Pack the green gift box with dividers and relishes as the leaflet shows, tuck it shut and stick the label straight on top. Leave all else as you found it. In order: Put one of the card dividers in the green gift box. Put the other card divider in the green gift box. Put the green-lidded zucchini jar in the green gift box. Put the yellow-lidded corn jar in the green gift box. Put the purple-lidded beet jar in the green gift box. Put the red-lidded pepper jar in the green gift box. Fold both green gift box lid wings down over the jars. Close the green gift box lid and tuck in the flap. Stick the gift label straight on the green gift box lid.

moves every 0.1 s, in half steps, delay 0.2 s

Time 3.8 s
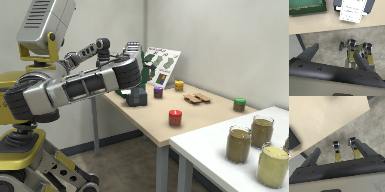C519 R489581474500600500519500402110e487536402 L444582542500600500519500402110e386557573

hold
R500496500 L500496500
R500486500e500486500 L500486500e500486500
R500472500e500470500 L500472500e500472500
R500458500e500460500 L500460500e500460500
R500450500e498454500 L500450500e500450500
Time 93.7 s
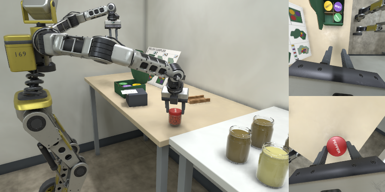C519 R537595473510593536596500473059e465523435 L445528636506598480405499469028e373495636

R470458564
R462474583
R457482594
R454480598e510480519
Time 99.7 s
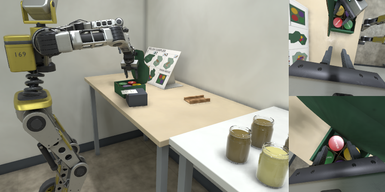C519 R479588601509592539598500478056e465515514 L462554636514595471410500457028e383507635

R532476419514468502500e537508391 L536554499496492497500
R534476415515466504494e527512394 L514518500
R538470419515464504500
R541470426514464502495
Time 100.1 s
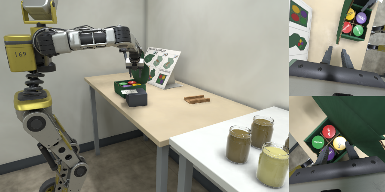C519 R486582584497587549600502501045e474515492 L472568635518593467413500450028e393516629

R543472440514468502500
R545470454514470502495 L500500500
R547468472512472502500
R549468488510476501495
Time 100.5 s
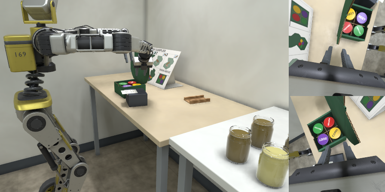C519 R495575569483581556597503526035e477520474 L472568635519593468413500450028e393516629

R552468499510476501500
R555468503508476501500
R545472504508482501500
R525484503506490499500
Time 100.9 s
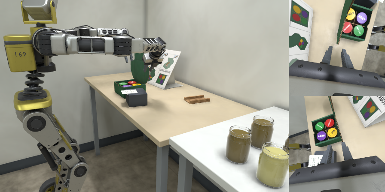C519 R506568567471576558590501544030e476523477 L472568635519593468413500450028e393516630

hold
hold
hold
R489512524498502500500 L517506474498500500500
R477522543 L532510448
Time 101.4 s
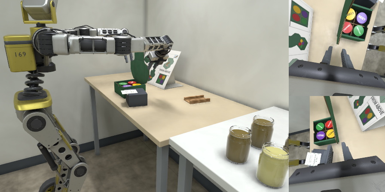C519 R510565567467574558587500550030e475523486 L472568635519593468413500450028e393516629

R477522543e493502521 L532510448
R485514528500502500500 L522506465500502500500
R492506515 L510504481
hold
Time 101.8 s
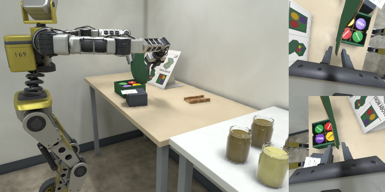C519 R507569574467574558587500549030e475524490 L477570627518593467413500450028e397517627

L500500500
hold
R502500500500500500470 L500498500500500500471
hold
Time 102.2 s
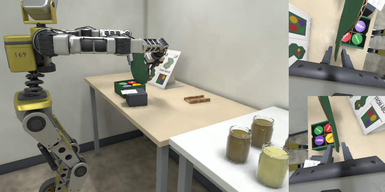C519 R506570576467574558587500549030e474524491 L478570625518593467413500451028e398518626

L500500500
R500500500
hold
hold
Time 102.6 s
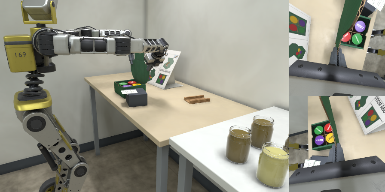C519 R506570576467574558587500549002e474524492 L478570625518593467413500451002e398518626

R496498499500516498500 L496502497500484500500
R489498495502532498500 L493502495500468500500e461484529
R485498494502538498500 L491502491502462498500
R483498494502538498500 L491502491502462498500
R483498496502538498500 L491502491500462498500
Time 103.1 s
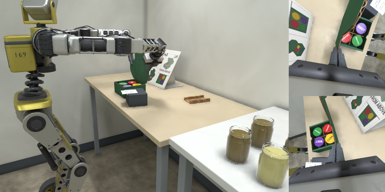C519 R505569575475575562592500538002e476524483 L477570624522593470419500441002e394516629

R483498496502538498500 L491502489500462498500
R481498496502538498500 L491502489500462498500
R482500498503538496500 L490502487501462496500
R482500498503536496500e493440493 L490504487501464496500
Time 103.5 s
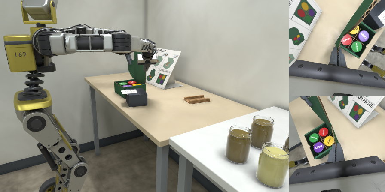C519 R501570574495574567599497511002e476519471 L475570622532592478439502421002e385513634

R482500498503536496500e494450503 L490504487501464496500e484476504
R482502500503536496500e497476506 L493504489501464494500
R482504500505534495500e500502504 L492504487501466494500
R480504502505534495500 L492504487501464494500
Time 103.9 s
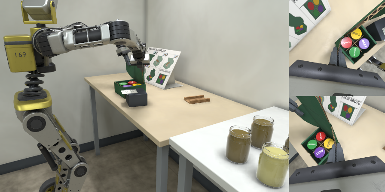C519 R496570574516571568598494483002e475509468 L473570620540591489463505407002e380509637

R480504504505536495500 L492504487499464492500
R480506504507536495500 L492506487499464492500
R481506506509536495500 L494506487499464490500
R481506506509536495500 L494506487499464490500
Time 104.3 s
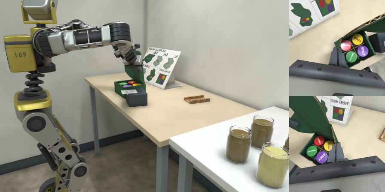C519 R492571574536567565590492458002e476512469 L471571617547588501489507401002e378505637

R483506506509536495500 L494508487499464488500
R483508508511534493500 L494508485498464486500
R483508508513534492500e495528553 L494508485498464486500e508504499
R483508508513534494500e493526557 L494508485498464486500e521506491
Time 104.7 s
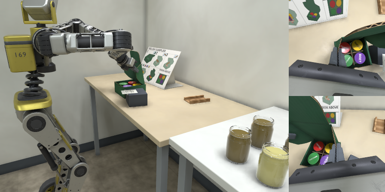C519 R488572575556560557575493434002e476520476 L470572614553584515517507402002e379504636

R483510506513534494500 L494510487498466484500e521508491
R482512504515530490500 L494512485500470482500
R482514502514526486500 L492514487501476480500
R482520498516516480500 L486520488507484475500
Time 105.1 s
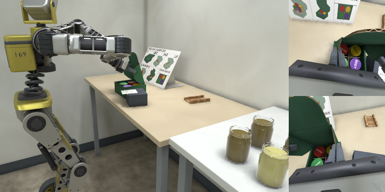C519 R484574576572551547555498417002e475526488 L468573610556577529543503410002e383505635

R481526492517506472500 L480526488513494472500
R480532488516500470500 L480530488516498470500
R483532490516500470500e483540522 L481530490516500470500e512546497
R485534492516500468500e479540527 L483532490516500470500e515548492
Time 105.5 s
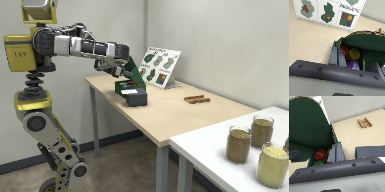C519 R480578576584532543545503411002e472535496 L465577607567563540553498415002e385512634

R487534492514500470500e476552517 L485532492515500472500e511562491
R491524495510500481500e481542506 L489524493508500483500e503550496
R496510499 L496512497501500496500
hold
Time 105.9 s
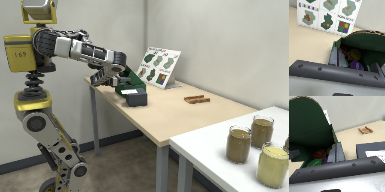C519 R477585574589505546546504411002e467546500 L462583605580538547552496415002e388524633

L498504498
L500500500500500500500
hold
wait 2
L500500500500500500513
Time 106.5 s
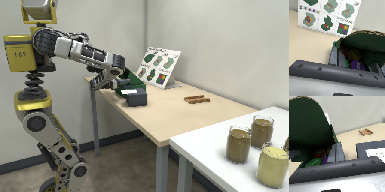C519 R476586573589501546546504411002e466548500 L461584605581535548552496415002e388527633

hold
hold
L485496492498500502500
L463488480
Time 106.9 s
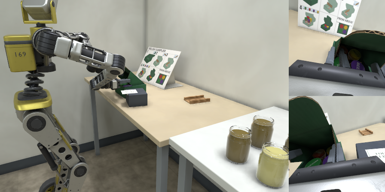C519 R476586573589501546546504411002e466548500 L461584605581535548552496415015e388527633

L457482479501506506500e489484507
L465484490503512510500e474480517
L476488505504516516500e453482528
L484492514507522521503e438478534
